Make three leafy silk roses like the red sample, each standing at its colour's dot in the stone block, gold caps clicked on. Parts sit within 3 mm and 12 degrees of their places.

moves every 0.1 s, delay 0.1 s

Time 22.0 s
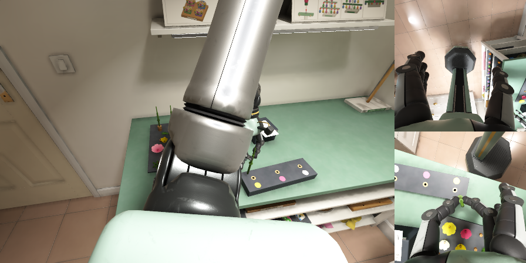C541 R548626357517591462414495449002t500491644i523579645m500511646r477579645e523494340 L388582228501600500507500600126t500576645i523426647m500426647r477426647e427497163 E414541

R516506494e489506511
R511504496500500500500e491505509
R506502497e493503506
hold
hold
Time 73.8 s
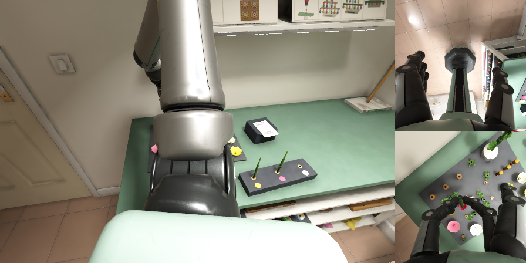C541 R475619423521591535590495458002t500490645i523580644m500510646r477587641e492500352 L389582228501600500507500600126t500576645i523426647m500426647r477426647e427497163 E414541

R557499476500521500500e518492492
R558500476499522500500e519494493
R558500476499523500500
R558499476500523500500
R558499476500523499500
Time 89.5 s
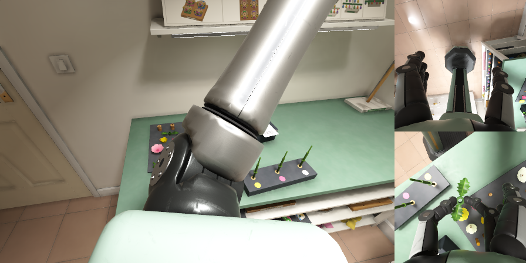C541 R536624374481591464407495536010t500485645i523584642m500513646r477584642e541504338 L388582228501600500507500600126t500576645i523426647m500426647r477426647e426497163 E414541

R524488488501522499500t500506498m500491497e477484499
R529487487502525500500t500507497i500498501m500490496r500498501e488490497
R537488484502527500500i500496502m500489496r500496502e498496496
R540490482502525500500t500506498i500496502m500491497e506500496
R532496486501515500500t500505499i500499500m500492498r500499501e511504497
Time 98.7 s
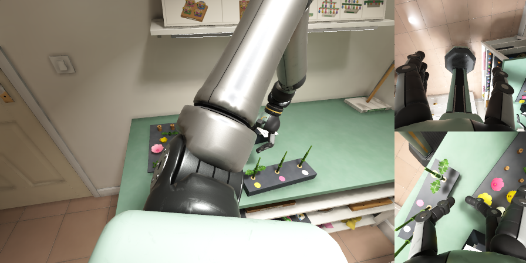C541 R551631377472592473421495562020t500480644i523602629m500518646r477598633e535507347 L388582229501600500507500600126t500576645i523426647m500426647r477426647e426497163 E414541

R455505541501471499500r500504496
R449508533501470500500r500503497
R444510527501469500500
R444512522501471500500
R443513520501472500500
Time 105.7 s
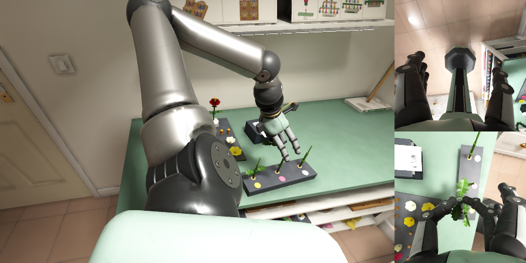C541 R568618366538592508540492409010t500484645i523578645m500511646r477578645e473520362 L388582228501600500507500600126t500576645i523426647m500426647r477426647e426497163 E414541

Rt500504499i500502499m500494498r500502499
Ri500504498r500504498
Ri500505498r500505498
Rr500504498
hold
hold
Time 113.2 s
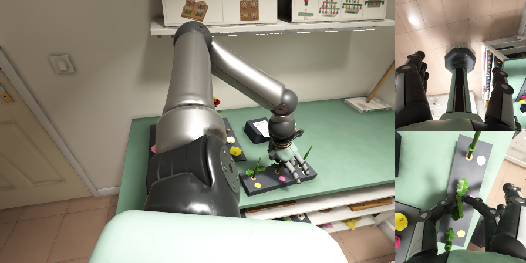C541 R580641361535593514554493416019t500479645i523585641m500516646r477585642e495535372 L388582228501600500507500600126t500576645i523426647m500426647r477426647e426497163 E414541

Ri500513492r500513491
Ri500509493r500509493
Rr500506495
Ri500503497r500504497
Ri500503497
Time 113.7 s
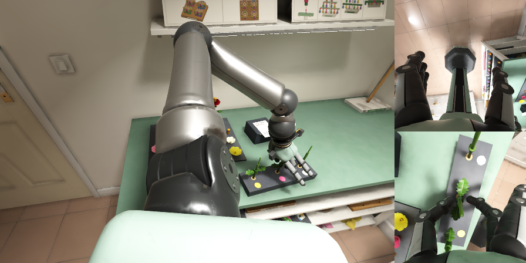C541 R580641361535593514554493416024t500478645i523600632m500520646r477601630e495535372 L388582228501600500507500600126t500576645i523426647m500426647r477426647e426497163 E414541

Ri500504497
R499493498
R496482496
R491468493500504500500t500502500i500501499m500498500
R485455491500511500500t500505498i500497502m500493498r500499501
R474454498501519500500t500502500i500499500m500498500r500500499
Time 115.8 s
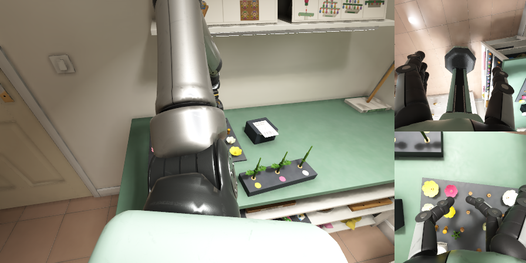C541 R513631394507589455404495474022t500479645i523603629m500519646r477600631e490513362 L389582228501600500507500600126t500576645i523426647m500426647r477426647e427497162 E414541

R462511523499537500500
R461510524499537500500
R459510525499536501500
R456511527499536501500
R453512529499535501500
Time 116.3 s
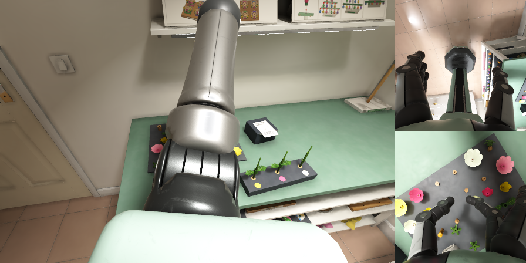C541 R491636408476587457409496541022t500479645i523603629m500519646r477601631e511524366 L389582228501600500507500600126t500576645i523426647m500426647r477426647e426497162 E414541

R451512530499533502500
R452512529500528502500
R457513525500522501500
R469514518501514501500
R483516510501507501500
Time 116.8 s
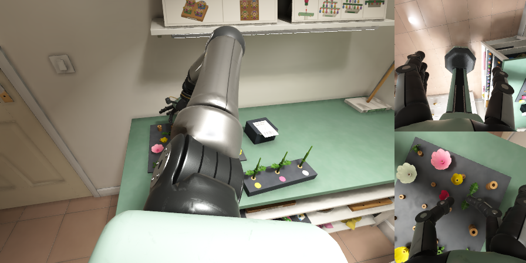C541 R465643424456586474445497583022t500479645i523603629m500519646r477601631e515539370 L389582228501600500507500600126t500576645i523426647m500426647r477426647e426497162 E414541

R495513504
R500507500
R501501499501500500500
hold
hold
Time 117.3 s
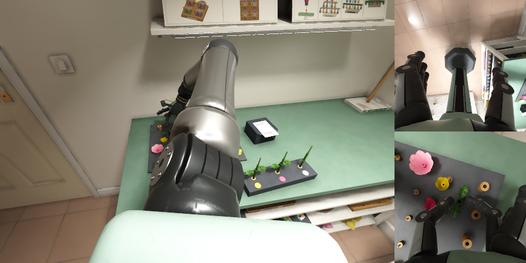C541 R460649427453586477450496587022t500479645i523603629m500519646r477601631e513545372 L389582228501600500507500600126t500576645i523426647m500426647r477426647e427497162 E414541

hold
hold
hold
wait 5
R503490500500494500500
R505484500500490500500
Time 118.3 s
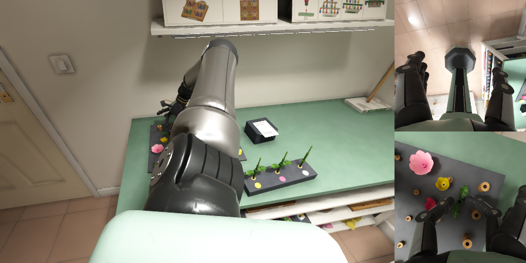C541 R460649427454586477449496586022t500479645i523603629m500519646r477601631e513545372 L389582228501600500507500600126t500576645i523426647m500426647r477426647e427497162 E414541

R504493500500492500500
R502506499
R501508499
R501503500
hold
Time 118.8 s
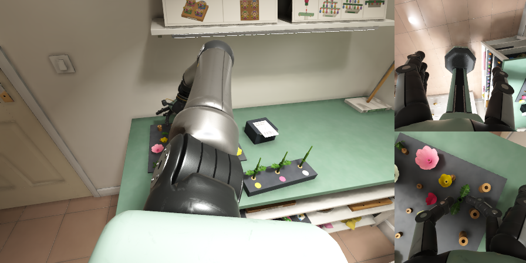C541 R461648427456586473441496581022t500479645i523603629m500519646r477601631e510546372 L389582228501600500507500600126t500576645i523426647m500426647r477426647e427497162 E414541

hold
hold
hold
hold
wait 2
R502504498
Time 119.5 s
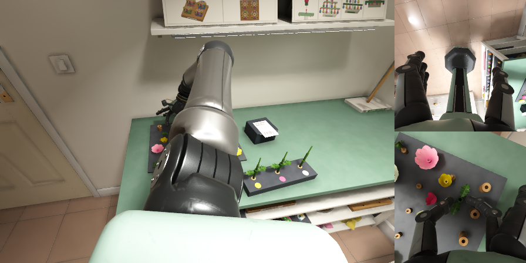C541 R461648427456586473441496581022t500479645i523603629m500519646r477601631e510546372 L389582228501600500507500600126t500576645i523426647m500426647r477426647e427497162 E414541

R502510498
R501514499
R501516499501500500500
R501515499
R500513499
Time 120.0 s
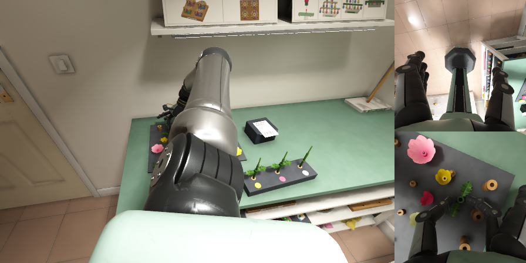C541 R462655427456586473441496581022t500479645i523603629m500519646r477601631e509550373 L389582228501600500507500600126t500576645i523426647m500426647r477426647e427497162 E414541

R500507499
R501503499t500502500m500499500r500502498
R501502499t500505500m500496500
Rt500505500
Rt500505500m500496500
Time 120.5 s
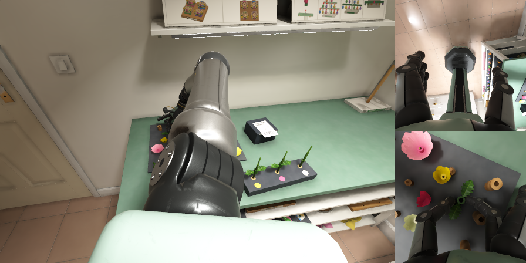C541 R462658427456586473441496581018t500481645i523603629m500517646r477600632e508553374 L389582228501600500507500600126t500576645i523426647m500426647r477426647e426497163 E414541

Rt500506499m500495500
hold
Rt500506499m500495500
Rt500502499m500499500
Rt500506498i500498502m500494498r500502498
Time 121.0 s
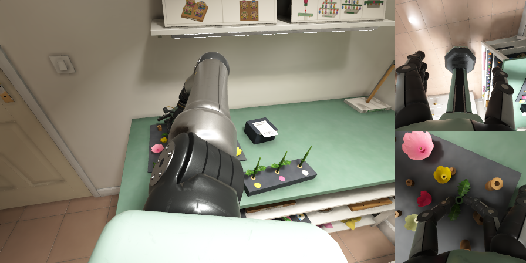C541 R462658427456586473441496581013t500481646i523603629m500512647r477600632e508554374 L389582228501600500507500600126t500576645i523426647m500426647r477426647e426497163 E414541

Rt500510496i500495504m500489494r500499501
Rt500513495i500494505m500485493r500496504
Ri500494505m500487494r500494505
Ri500494505r500493505
Ri500494505r500494504
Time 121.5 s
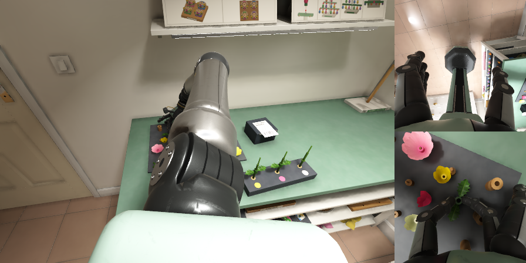C541 R462658427456586473441496581010t500482645i523597634m500510645r477595636e508554374 L389582228501600500507500600126t500576645i523426647m500426647r477426647e426497163 E414541

Ri500493505r500495503
R500500500i500493504r500495503
R500497500i500494504r500494504
R500491500i500493504r500494503
R503481498500498500500t500510497i500494504m500490496r500496502
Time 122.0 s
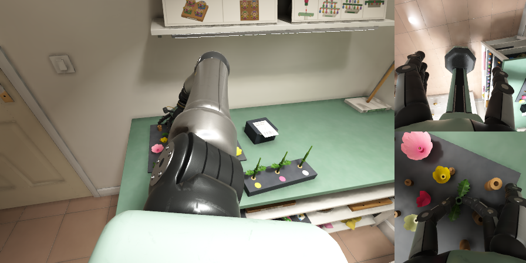C541 R462658427456586473441496581010t500483645i523587641m500510646r477586642e508553373 L389582228501600499507500600126t500576645i523426647m500426647r477426647e427497163 E414541

R508472494500496500500t500506498i500496502m500494498
R521470485500489500500t500505498i500499500m500495498r500498501
R535472475500482500500i500502498r500499500
R545476469500475500500i500501499m500492497
R548478467500470500500t500506498i500499500m500490496
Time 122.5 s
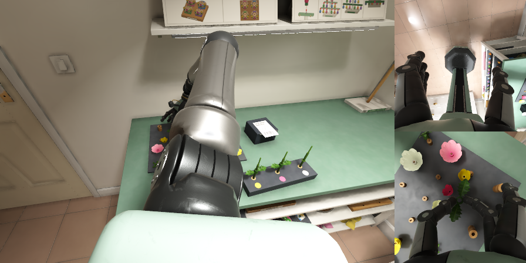C541 R472644420463586465426495567011t500484644i523583643m500512646r477581644e512540371 L389582228501600500507500600126t500576645i523426647m500426647r477426647e427497162 E414541

R548479467500466500500i500497502m500488495r500498501
R546479467500463500500t500508497i500496502m500487494e475471493
R544480468500462500500t500509497m500486494r500497501e465473493
R541481470499463499500t500510496i500497501m500485493r500498501e460476492
R540481471499463499500
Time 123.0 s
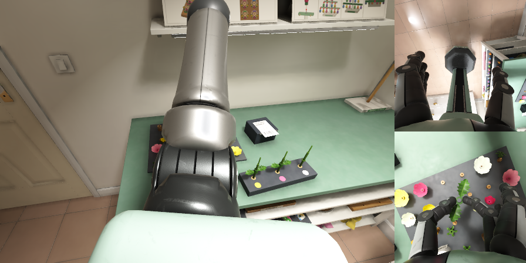C541 R497634402490587451401494510010t500484644i523579644m500511646r477579644e504522366 L389582228501600499507500600126t500576645i523426647m500426647r477426647e427497163 E414541

R539482472499463499500
R537483473500463500500
R536483472500462500500
R535484473500463500500
R536484473500463500500e441506480
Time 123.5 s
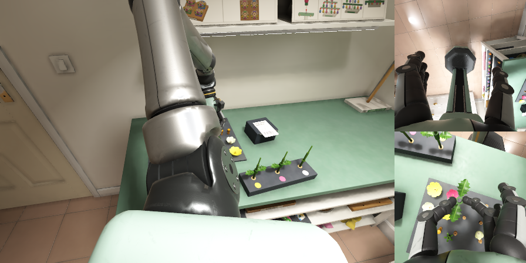C541 R518625388524587456417495444010t500484644i523578645m500511646r477578645e477512359 L389582228501600500507500600126t500576645i523426647m500426647r477426647e427497163 E414541

R538484473500463500500e446511480
R539485475500464499500e456514483
R542488477500464499500e473508487
R546490478500463500500e489502493
R550493481500463500500
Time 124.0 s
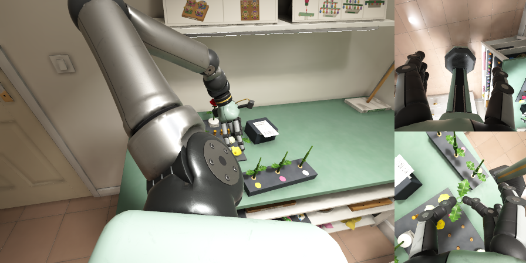C541 R540618375546587481472494404010t500484644i523578645m500511646r477578645e453516349 L389582228501600500507500600126t500576645i523426647m500426647r477426647e427497163 E414541

R554495484500463499500
R557497486500463499500
R560499487500464500500e550511533
R563500487499467500500e563524539
R564500487500470499500e573535538
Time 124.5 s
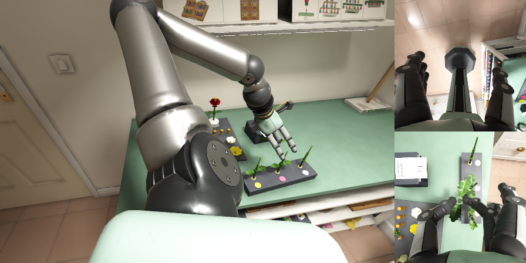C541 R570617368547587514538494408010t500484644i523578645m500511646r477578645e466520359 L389582228501600500507500600126t500576645i523426647m500426647r477426647e427497163 E414541

R559501487500476499500e574543530
R550503487500482500500e566552522
R534505489500489500500e549553513
R521505490500495500500e532543506
R512502494t500508497m500487494r500499500
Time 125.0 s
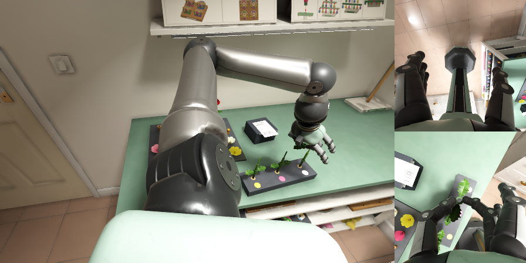C541 R595618362541587528566493425010t500484644i523578645m500511646r477578645e500544373 L388582228501600500507500600126t500576645i523426647m500426647r477426647e426497163 E414541

R505502496t500504499m500491497
R502501498t500503499i500502499m500493497r500502499
Ri500504498r500504498
Rt500504499i500505498r500505498
Rr500504498
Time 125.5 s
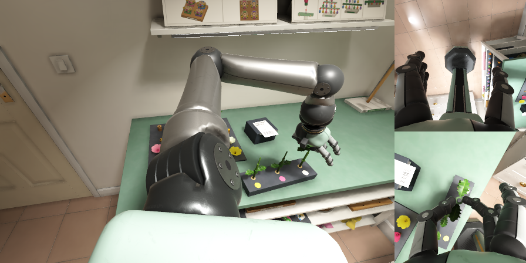C541 R597619361541587528567493426011t500483645i523579644m500511646r477579644e505550374 L388582228501600500507500600126t500576645i523426647m500426647r477426647e426497163 E414541

hold
hold
hold
Ri500501499m500494498r500501500
hold
hold
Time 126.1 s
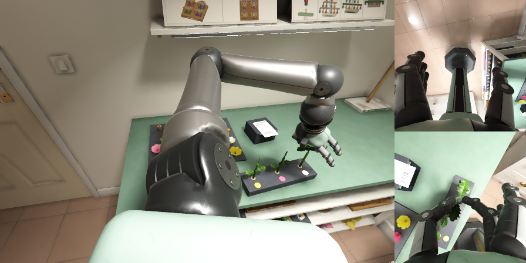C541 R597619362540587528567493426011t500483645i523583642m500511646r477584642e505550374 L388582228501600500507500600126t500576645i523426647m500426647r477426647e426497163 E414541

R509500505501504501500
R517500511502507501500e506511501
R520501513503508501500
R519500511503508501500
R512500507502506501500
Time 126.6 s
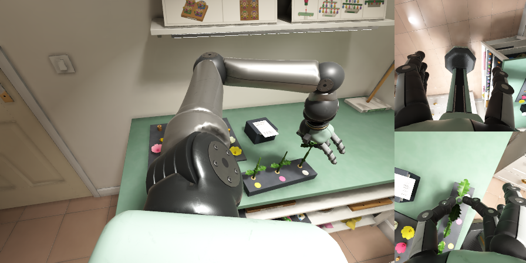C541 R604619366542587527559497419011t500483645i523584642m500511646r477584642e507554374 L388582228501600500507500600126t500576645i523426647m500426647r477426647e426497163 E414541

R506499502
R502500500
R501502499
R501507499
R501512499
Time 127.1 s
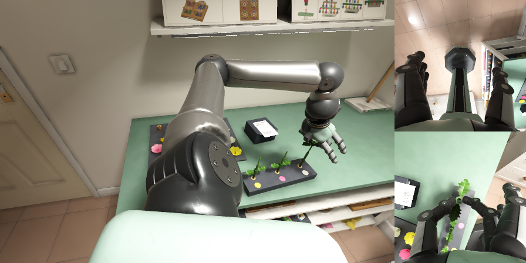C541 R606620368543586526556498417011t500483645i523584642m500511646r477584642e508555374 L388582228501600500507500600126t500576645i523426647m500426647r477426647e426497163 E414541

R501515500
R501516499
R501514499
R501511499
R501505499
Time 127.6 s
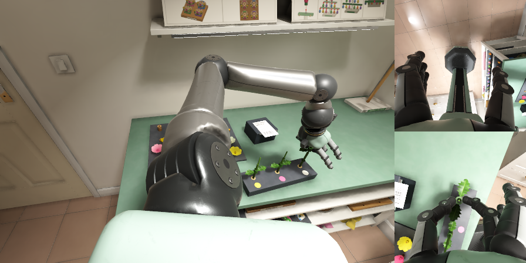C541 R606628368543587526556498417011t500483645i523584642m500511646r477584642e508556374 L388582228501600500507500600126t500576645i523426647m500426647r477426647e426497163 E414541

R501502498
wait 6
R501500499
hold
R501501500
hold
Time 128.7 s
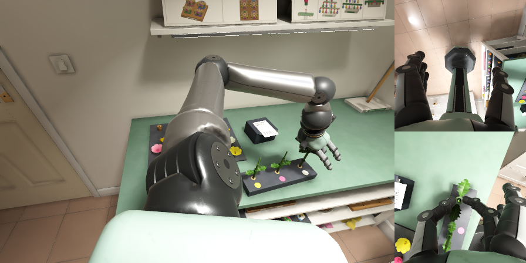C541 R606629368543586526556498417011t500483645i523584642m500511646r477584642e508556374 L388582228501600500507500600126t500576645i523426647m500426647r477426647e426497163 E414541

R500502499
R500503499
R501505499
R502505499
R501500499t500505498m500493497
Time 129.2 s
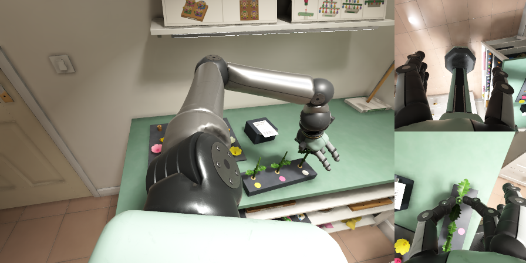C541 R606631368543586527556498417011t500483645i523584642m500511646r477584642e508556374 L388582228501600500507500600126t500576645i523426647m500426647r477426647e426497163 E414541

Rt500507498i500498501m500491497r500498501
R501499499i500496502r500497501
Ri500495503
Rt500506498r500496502
hold
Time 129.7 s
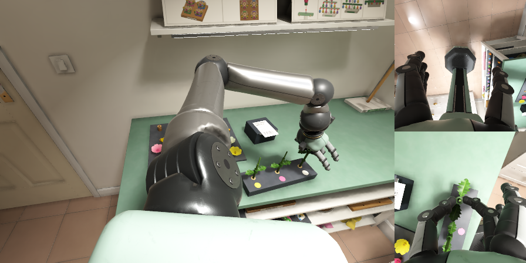C541 R606631368543587526556498417010t500483645i523581643m500511646r477581643e508556374 L388582228501600500507500600126t500576645i523426647m500426647r477426647e426497163 E414541

Rt500505498i500498501m500491497r500497501
Rt500504498i500501499m500493497r500501499
Ri500503498r500503498
Ri500504498r500505498
Ri500504498
hold
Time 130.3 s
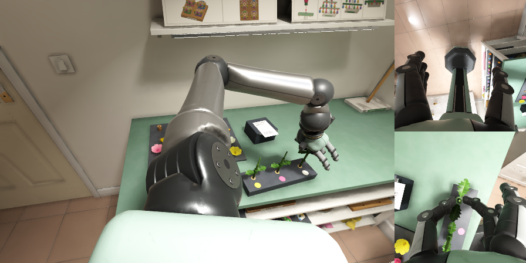C541 R606631368543587526556498417011t500483645i523582643m500511646r477582643e508556374 L388582228501600500507500600126t500576645i523426647m500426647r477426647e426497163 E414541

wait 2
R501498499
R501497499
hold
R502499498i500501500r500501499
R502500498
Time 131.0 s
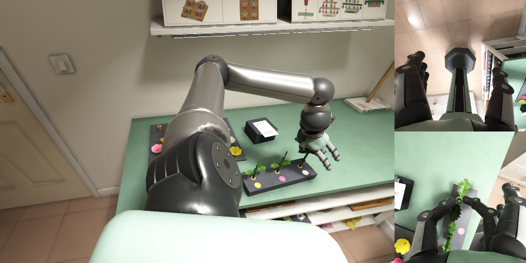C541 R606630368543587526556498417011t500483645i523583642m500511646r477583643e508556374 L388582228501600500507500600126t500576645i523426647m500426647r477426647e426497163 E414541

R501501499
R500503499
R500505499
R501505499
R501499499m500492497
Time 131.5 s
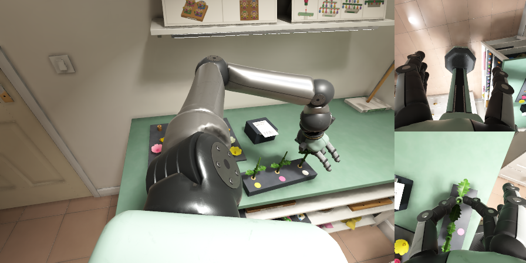C541 R606631368543586527556498417010t500483644i523584642m500511646r477584642e508556374 L388582228501600500507500600126t500576645i523426647m500426647r477426647e426497163 E414541

Rt500504499i500498501m500491496r500498501
Rr500497502
Rt500505499i500497501r500497502
Rm500492497
hold
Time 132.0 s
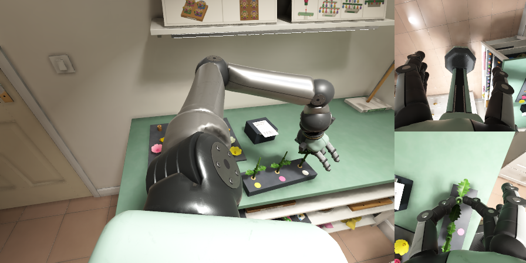C541 R606631368543587526556498417011t500483645i523582643m500511646r477582643e508556374 L388582228501600500507500600126t500576645i523426647m500426647r477426647e426497163 E414541

Rt500505499m500494498
Ri500501499r500501499
Ri500502499m500493498r500502499
hold
hold
hold
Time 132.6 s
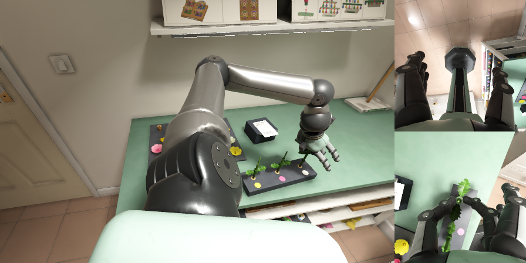C541 R606631368543587526556498417011t500483645i523583642m500512646r477583643e508556374 L388582228501600500507500600126t500576645i523426647m500426647r477426647e426497163 E414541

R501498499
R501497499i500501500r500501499
R501497499
hold
R500500500
R500501500
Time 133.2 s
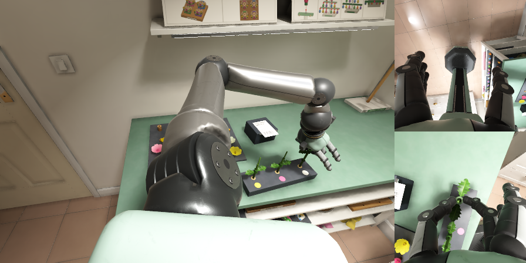C541 R606630368543586526556498417011t500483645i523584642m500512646r477584642e508556374 L388582228501600500507500600126t500576645i523426647m500426647r477426647e426497163 E414541

R500502499
R501504499
R501505499
R501505499
R501505499
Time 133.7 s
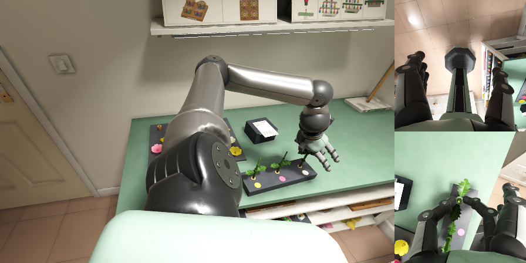C541 R606632368543586526556498417011t500483645i523584642m500512646r477584642e508556374 L388582228501600500507500600126t500576645i523426647m500426647r477426647e426497163 E414541

R501505499
R501505499
R501505499
R501505499
R501505499
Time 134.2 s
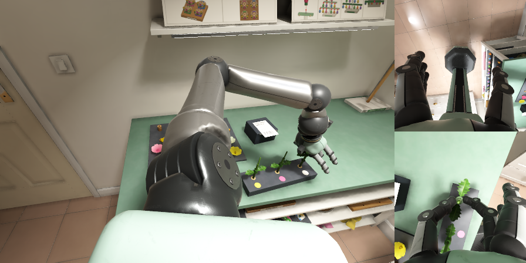C541 R606635368543587526556498417011t500483645i523584642m500512646r477584642e509557374 L388582228501600500507500600126t500576645i523426647m500426647r477426647e426497163 E414541

R501505499
R501504499
R500504499
R500505499
R501505499
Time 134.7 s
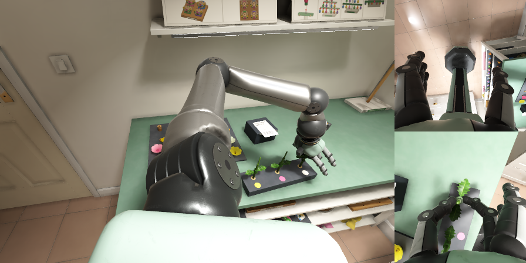C541 R606638368543587526556498417011t500483645i523584642m500512646r477584642e509557374 L388582228501600500507500600126t500576645i523426647m500426647r477426647e426497163 E414541

R501505499
R501505499
R501505499
R501505498
R501505498
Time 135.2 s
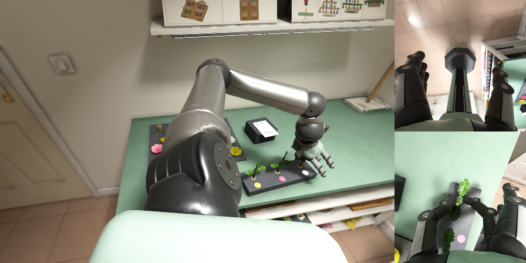C541 R606641368543587526556498417011t500483645i523584642m500512646r477584642e509558374 L388582228501600500507500600126t500576645i523426647m500426647r477426647e426497163 E414541

R501503499
hold
hold
hold
hold
Rt500503499m500495498
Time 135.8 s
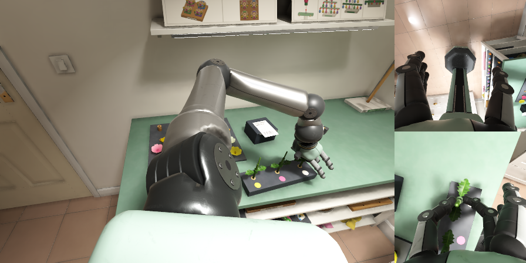C541 R606642368543587526556498417012t500483645i523584642m500512647r477584642e509558374 L388582228501600500507500600126t500576645i523426647m500426647r477426647e426497163 E414541

Rt500501500m500498500
Rt500499500m500501500
hold
Rt500499500m500501500
Rt500499500m500501500
Rt500496500m500504500
Rt500495500i500507496m500506500r500507496
Rt500497500i500512492r500512492
Ri500512491r500514491
Rt500500499i500511492m500502500r500511492
